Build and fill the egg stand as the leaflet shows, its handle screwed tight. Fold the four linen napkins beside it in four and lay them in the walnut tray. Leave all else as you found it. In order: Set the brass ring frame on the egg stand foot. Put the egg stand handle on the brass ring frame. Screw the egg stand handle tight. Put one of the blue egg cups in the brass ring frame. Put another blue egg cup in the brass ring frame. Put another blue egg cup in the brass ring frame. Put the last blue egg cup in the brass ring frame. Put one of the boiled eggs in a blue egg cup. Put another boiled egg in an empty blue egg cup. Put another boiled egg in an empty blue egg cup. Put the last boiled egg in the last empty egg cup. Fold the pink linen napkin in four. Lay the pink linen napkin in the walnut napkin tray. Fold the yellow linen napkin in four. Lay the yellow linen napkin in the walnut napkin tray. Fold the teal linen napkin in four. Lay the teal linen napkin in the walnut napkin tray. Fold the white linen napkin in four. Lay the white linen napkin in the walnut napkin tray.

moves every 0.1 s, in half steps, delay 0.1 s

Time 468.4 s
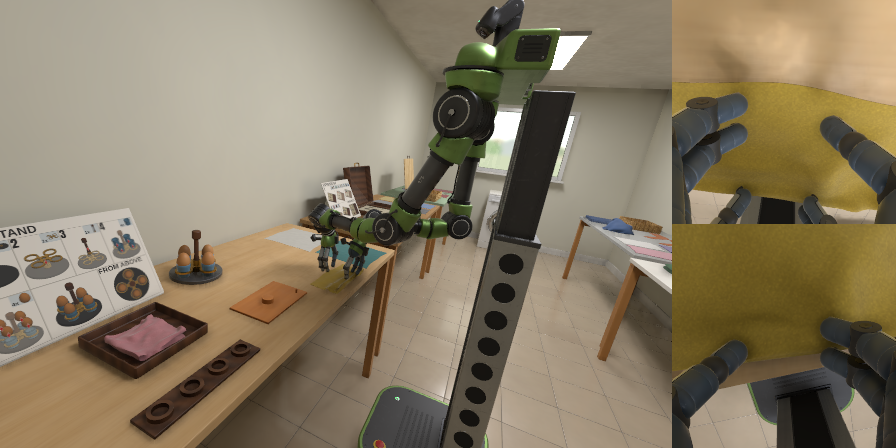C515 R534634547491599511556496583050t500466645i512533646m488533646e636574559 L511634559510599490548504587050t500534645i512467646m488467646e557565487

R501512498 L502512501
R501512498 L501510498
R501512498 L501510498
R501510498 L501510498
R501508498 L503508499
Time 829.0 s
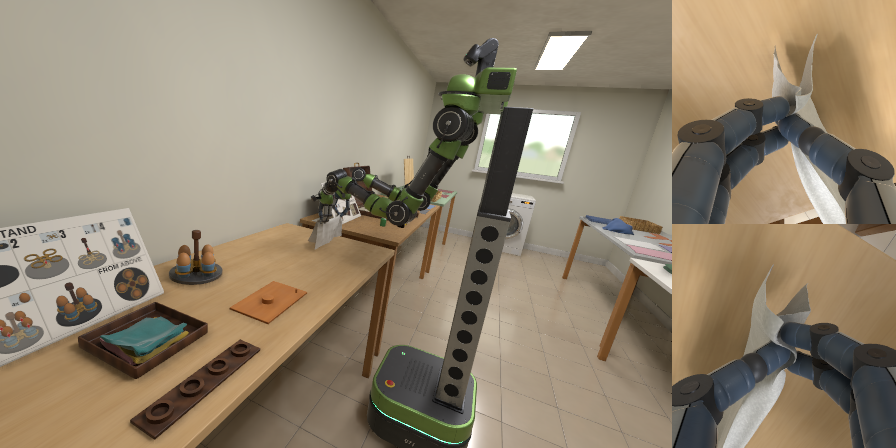C515 R522602671496600502599504510000t500495641i512506644m488508645e622567650 L500602625497600501445497584000t500505645i512495647m488497647e580567562

R551520479502496501500 L551520479501506503500
R549524477504494505500 L549522477504506505500
R548528479504494508500 L546526478504506508500
R545532480507492512500 L543532479504506512500
R542538480507492514500 L542538480504508515500
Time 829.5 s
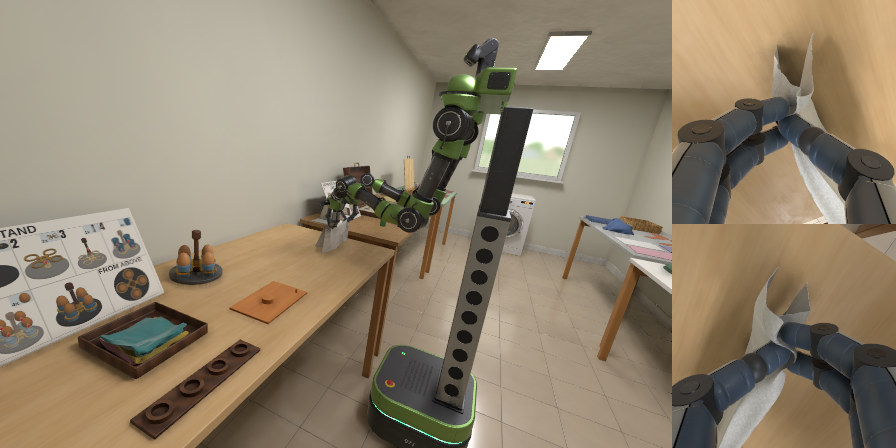C515 R532607666493600504599507513000t500495641i512506644m488508645e634571647 L510607621494600503449494586000t500505645i512495647m488497647e590571555

R539542481509492516500 L538542482506508516500
R538544482509492516500 L538544482508508517500
R538544482509492516500 L538542482508508517500
R538542482509492516500 L538540482507508519500
R538540482509492516500 L539540481505508518500
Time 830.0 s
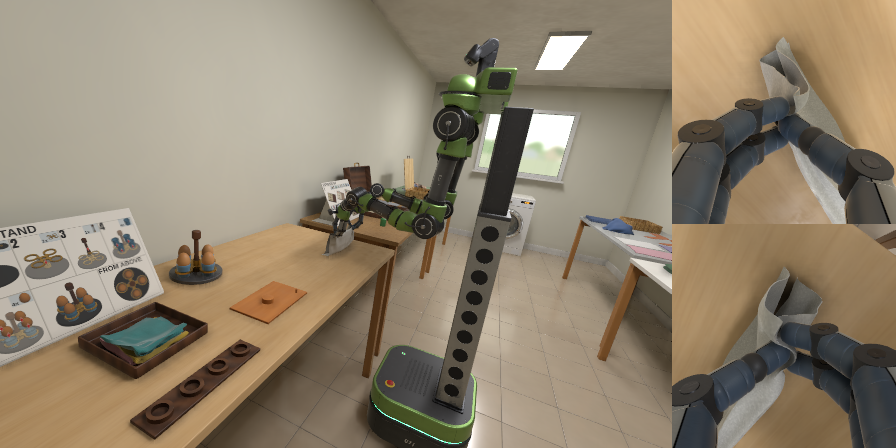C515 R540616662482598509597516520000t500495641i512506644m488508645e649574643 L518616617482598509455484588000t500505645i512495647m488497647e603574546

R539540481509492516500 L539540481505508518500
R541540482509492516500 L541540482506506516500
R541540482510494517500 L542538480506506516500
R543538483510494517500 L542538480507506519500
R543538479510492517500 L545536480507508519500
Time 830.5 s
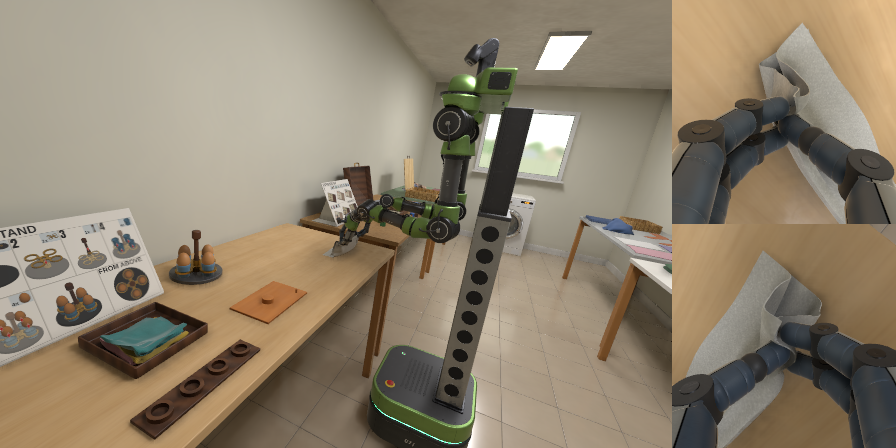C515 R547625659470594515593525527000t500495641i512506644m488507645e664574640 L526624613471595514462475589000t500505645i512495647m488497647e615574537

R546534478509492516500 L546534478505508518500
R546532478510494514500 L546530478504506515500
R545528480508494513500 L545528480503506514500
R542526480507496512500 L542526480503506514500
R538522482506496509500 L538522482504506512500
